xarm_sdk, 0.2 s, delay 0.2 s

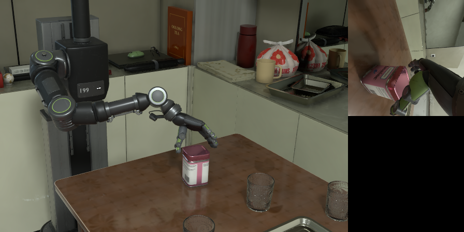R 539 201 121, 58 -11 -81, 20 98 1, 83, tips 14 -15 107, 24 109 104, 6 109 110, -11 106 108, -30 100 89. Camera 1619 -550 760, -79 48 -37, 51 86 2
arm.set_servo_cartesian([539.3, 201.1, 120.6, 179.4, 36.3, 168.0])
arm.set_gripper_position(850)
arm.move_thumb(14.3, -15.2, 107.4)
arm.move_index(24.3, 109.4, 104.3)
arm.move_middle(5.8, 109.0, 109.9)
arm.move_ring(-11.3, 106.3, 108.0)
arm.move_little(-30.0, 100.1, 89.3)

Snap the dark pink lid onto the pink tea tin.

arm.set_servo_cartesian([524.5, 190.0, 182.2, 179.4, 36.5, 168.0])
arm.move_thumb(16.3, -14.2, 107.5)
arm.move_index(24.9, 112.4, 102.5)
arm.move_middle(6.8, 114.6, 107.3)
arm.move_ring(-11.4, 114.3, 102.5)
arm.move_little(-32.0, 107.3, 83.2)
